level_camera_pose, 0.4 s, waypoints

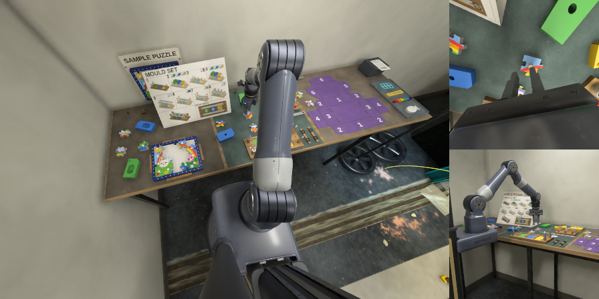R 135 672 611, 0 100 -1, 56 0 83, 26. Base. Camera 733, 0 89 46, 100 0 0
R534668403500600499556500583026 B500500500

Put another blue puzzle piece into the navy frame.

R536668404501600500556500583026
